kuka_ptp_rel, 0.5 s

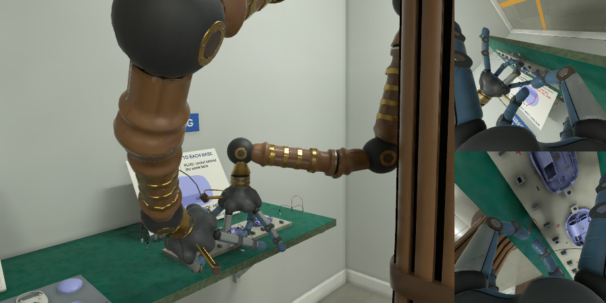R joints -28 6 -19 94 0 -97 125, 453 121 882, 6 1 -100, 21 -98 0, 16, tips 0 -18 163, 146 0 158, 0 18 163, -146 0 157. L joints 107 70 -147 109 137 -22 -112, 382 303 948, 44 -71 -55, -29 46 -84, 12, tips 0 16 163, 146 0 158, 0 -16 163, -146 0 158. Torso joints 599. Base. Camera -320 846 1302, 74 -66 -13, -67 -74 -4

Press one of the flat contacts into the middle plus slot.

R: PTP_REL {A1 -0.11, A2 -0.03, A3 -0.03, A4 -3.74, A5 -0.02, A6 3.77, A7 0.13}
L: GRIP(12.4)
